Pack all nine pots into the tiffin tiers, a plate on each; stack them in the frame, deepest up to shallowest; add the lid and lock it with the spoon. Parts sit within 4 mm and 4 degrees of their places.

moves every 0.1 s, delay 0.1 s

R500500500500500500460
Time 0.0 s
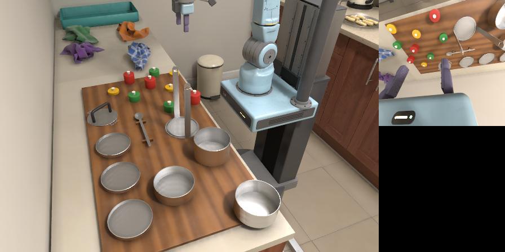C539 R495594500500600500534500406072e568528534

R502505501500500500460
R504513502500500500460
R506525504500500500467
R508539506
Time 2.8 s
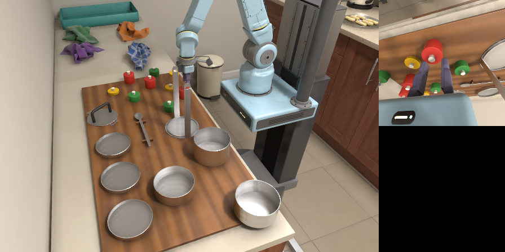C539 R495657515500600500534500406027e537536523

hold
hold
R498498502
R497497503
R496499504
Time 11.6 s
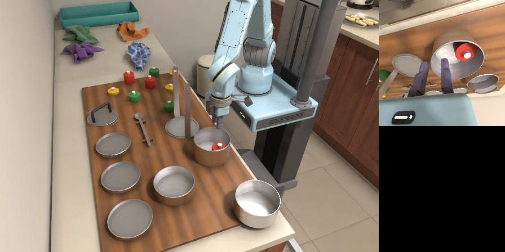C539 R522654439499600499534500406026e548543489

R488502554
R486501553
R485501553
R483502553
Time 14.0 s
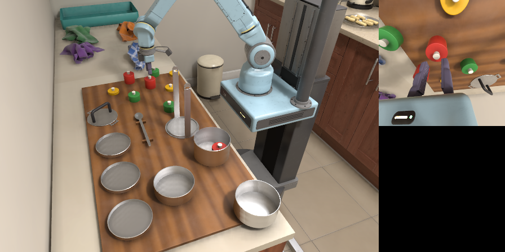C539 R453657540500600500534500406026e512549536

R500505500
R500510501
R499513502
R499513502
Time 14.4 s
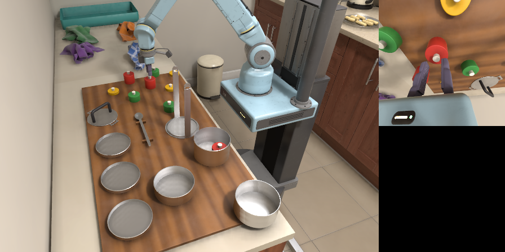C539 R453660540500600500534500406026e510550536

R500511501
R500508501
hold
hold
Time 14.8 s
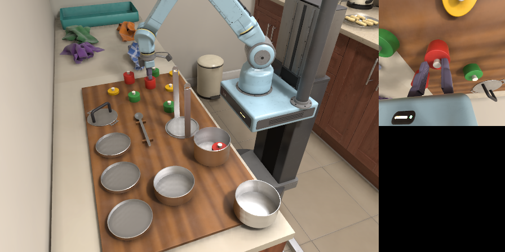C539 R453664541500600500534500406026e508552537

R500500500500500500473
hold
hold
hold
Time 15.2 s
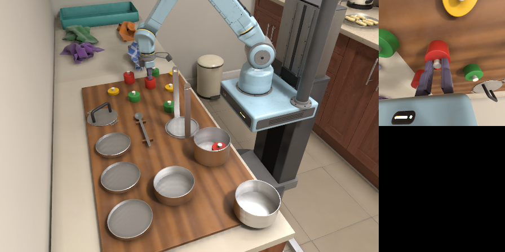C539 R453664541500600500534500406015e507552537

hold
hold
R501495499
R503489497
R512486489
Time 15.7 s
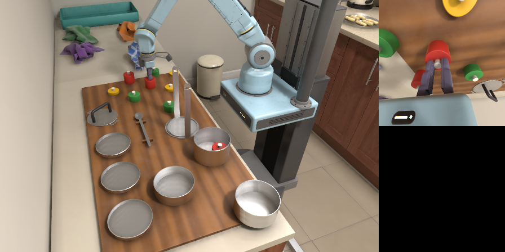C539 R453664540500600500534500406014e508552537

R522485479
R531484469
R537484464
R539485463
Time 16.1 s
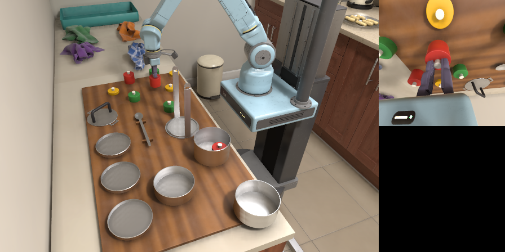C539 R462657532499600500534500406014e517545533

R539486462
R539486463
R538486463
R538486463
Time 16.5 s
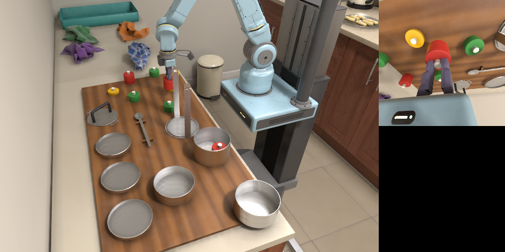C539 R481650514499600500534500406014e535536525

R538486462
R538486461
R537486460
R532486458
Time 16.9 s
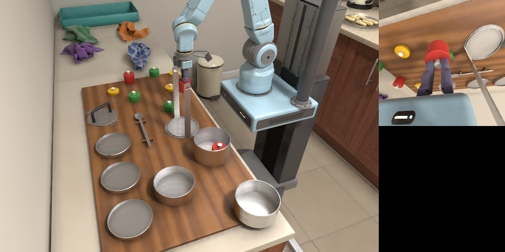C539 R496645500499600500534500406014e545533523

R529485455
R523485453
R519484449
R513485448
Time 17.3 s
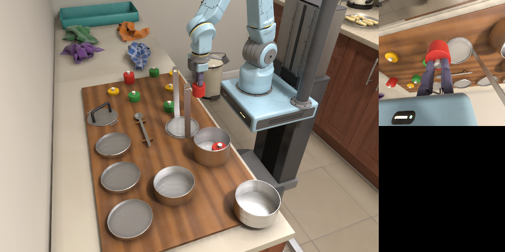C539 R509639481499600500534500406014e554531520

R508485447
R502486447
R498486446
R496488446
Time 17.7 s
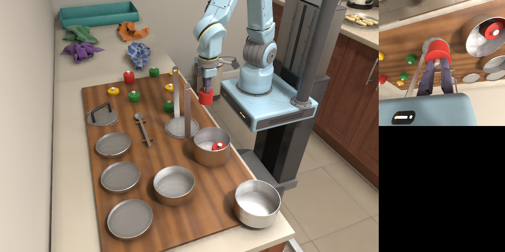C539 R513632458500600500534500406014e552533512

R495490446e489514467
R494498448
R495508452
R495521463
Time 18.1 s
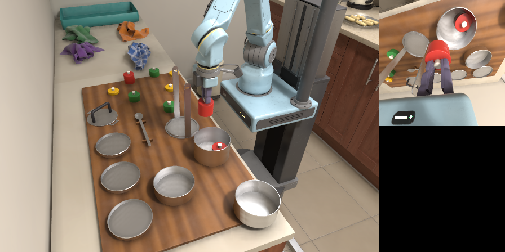C539 R512628434500600500534500406014e547539498

R497530476
R498528488
R499521496
R500510500
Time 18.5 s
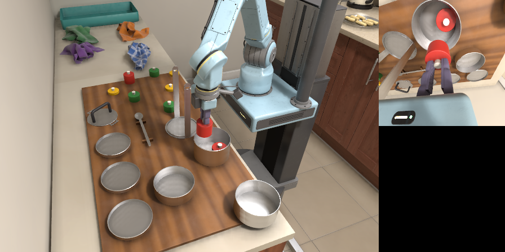C539 R510639422500600500534500406014e542547486

R500503501
hold
hold
R500505500
R501511500
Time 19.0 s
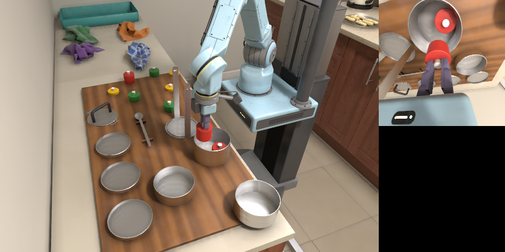C539 R510642422500600500534500406014e541548485

R501516500
R500517500
R500518500
R500517500
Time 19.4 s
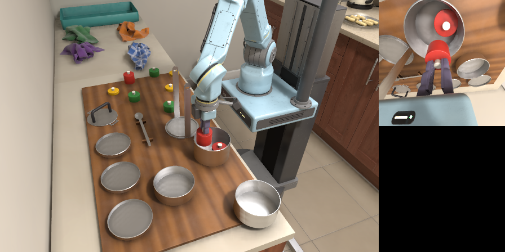C539 R510648422500600500534500406014e540550483

R500517500
R500517501
R500517500
R500517500
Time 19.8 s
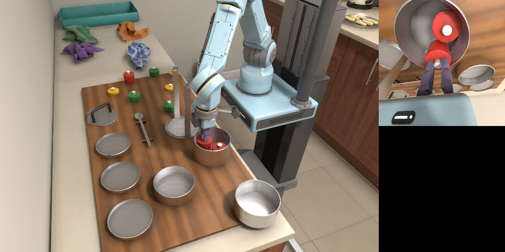C539 R510656422500600500534500406014e538553480

R499513499
R499509499
R500504499
hold
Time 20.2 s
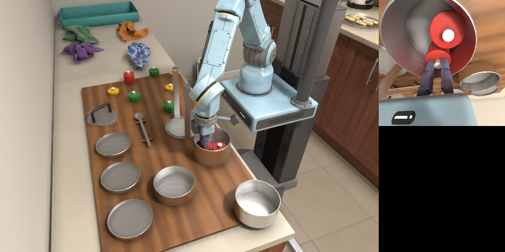C539 R510662422500600500534500406014e536555477

hold
hold
R500500500500500500510
R500500500500500500506
hold
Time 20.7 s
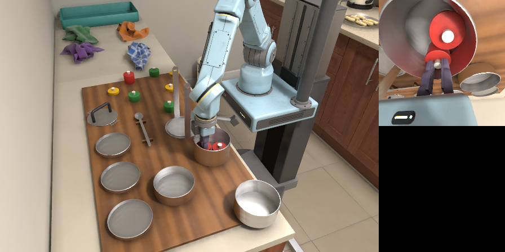C539 R510662422500600500534500406014e536556477

hold
hold
hold
R500491499
R500483499
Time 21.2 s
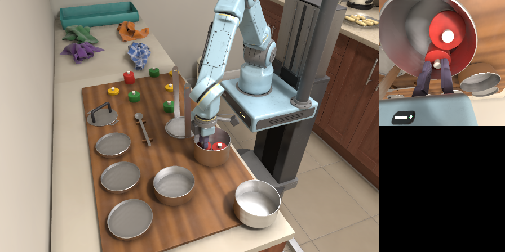C539 R510662422500600500534500406020e536556477

R494479500
R485481501500500500506
R469485503
R455490505
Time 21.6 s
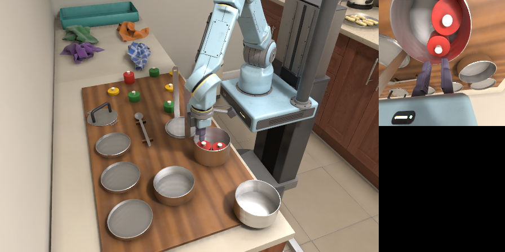C539 R506653422499600499534500406025e537553480

R446496506
R445499506
R446501509
R446503514
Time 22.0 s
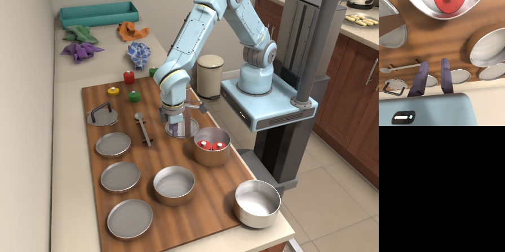C539 R483651424500600500534500406026e526558481

R449503522
R455503529
R461502538
R468502543
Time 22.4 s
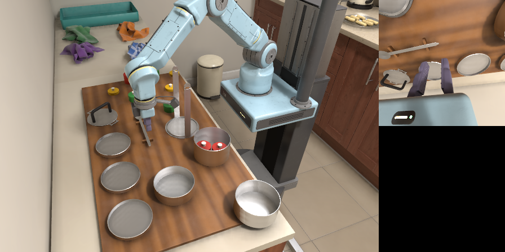C539 R462653435500600500534500406026e515564485

R475502548
R480502551
R484502553
R487502553
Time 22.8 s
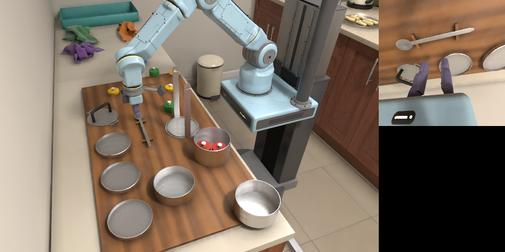C539 R451654456500600499534500406026e509562496

R487502555
R487502554
R487502554
R487502553
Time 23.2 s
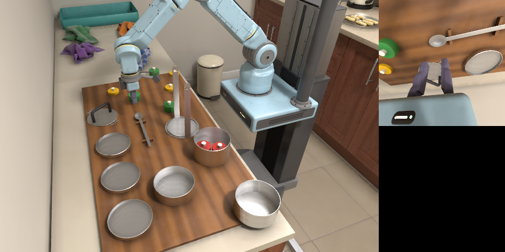C539 R445655480499600500534500406026e506558509

R487502554
R488502554
R487502554
R487502554
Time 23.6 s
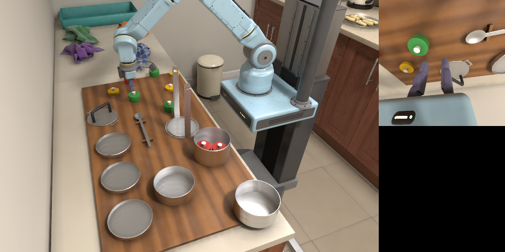C539 R439655503500600500534500406026e504557521

R487502554
R487502554
R487502554
R487502553e493508530
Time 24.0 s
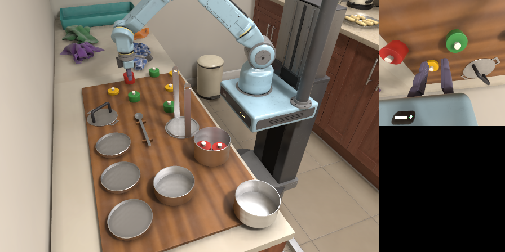C539 R433656526500600500534500406026e501559533

R488502551e493509530
R489502546
R492502534
R495501522
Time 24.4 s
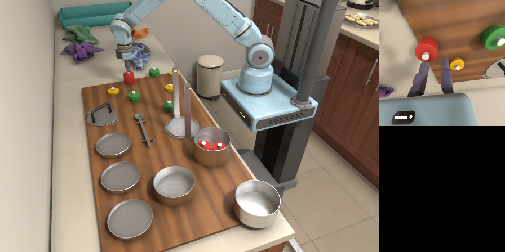C539 R428657547500600500534500406026e498562545

R498500510
hold
hold
R500505500
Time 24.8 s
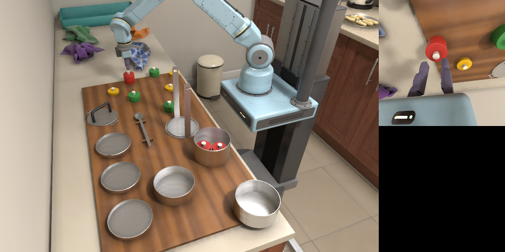C539 R427657551500600500534500406026e497564548

R499510501
R499513502
R499513503
R500511502
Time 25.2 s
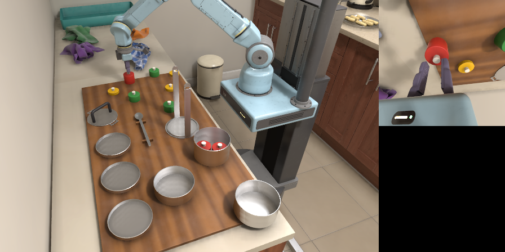C539 R426662552500600500534500406026e495565548

R500508501
R500504500
hold
R500500500
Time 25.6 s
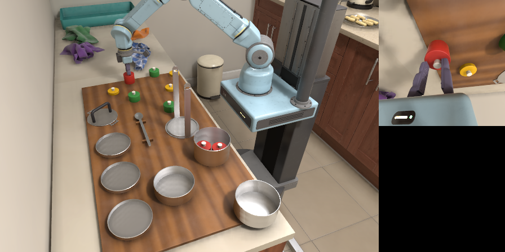C539 R426665552500600500534500406026e494567549

R500500500500500500473
hold
hold
hold
